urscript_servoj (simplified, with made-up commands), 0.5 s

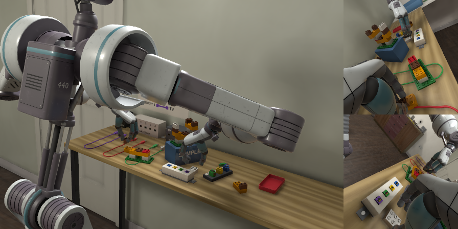R joints 73 54 -83 107 93 -48 -66, 574 -134 848, 21 3 -98, -24 97 -2, 43, tips 21 26 153, 30 90 154, 6 90 154. L joints 41 60 -43 108 82 -55 -38, 572 267 849, 0 0 -100, -40 91 0, 11, tips 21 -42 153, 29 -72 155, 6 -73 154. Torso joints 530. Base. Camera -745 -894 1547, 79 53 -31, 57 -82 5
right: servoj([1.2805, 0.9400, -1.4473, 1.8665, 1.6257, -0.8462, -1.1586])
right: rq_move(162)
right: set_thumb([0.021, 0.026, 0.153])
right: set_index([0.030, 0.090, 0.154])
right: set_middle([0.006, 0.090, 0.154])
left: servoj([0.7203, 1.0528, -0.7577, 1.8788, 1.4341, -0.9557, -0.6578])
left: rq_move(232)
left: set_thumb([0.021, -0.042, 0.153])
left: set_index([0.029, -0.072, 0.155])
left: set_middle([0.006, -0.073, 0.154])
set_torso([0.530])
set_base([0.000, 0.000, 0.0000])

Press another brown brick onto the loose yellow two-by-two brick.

right: servoj([1.2801, 0.9402, -1.4471, 1.8663, 1.6266, -0.8458, -1.1596])
right: rq_move(161)
right: set_index([0.030, 0.090, 0.155])
right: set_middle([0.006, 0.089, 0.154])
left: servoj([0.7495, 1.0271, -0.7682, 1.8506, 1.4873, -1.0158, -0.7741])
left: rq_move(255)
left: set_thumb([0.023, -0.056, 0.148])
left: set_index([0.029, -0.062, 0.152])
left: set_middle([0.006, -0.069, 0.153])
